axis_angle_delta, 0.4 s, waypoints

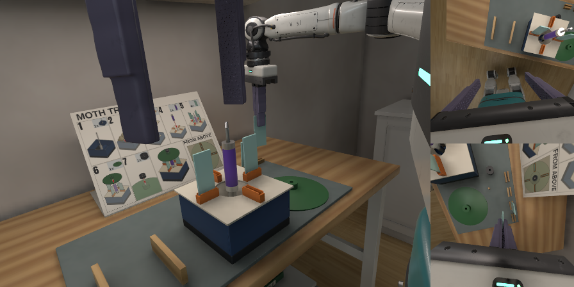R 468 -564 175, 3 -3 -100, 77 -64 4, 3. L 303 -35 328, 0 0 -100, 0 -100 0, 128. Camera 169 149 364, 52 -80 -30, -85 -52 -10

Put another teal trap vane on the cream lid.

right position: -0.9 8.9 2.1; rotation: 0.04 0.02 -1.00 26.2; gripper: 0.0
left position: 0.0 0.0 0.0; rotation: -0.45 -0.88 0.14 0.1
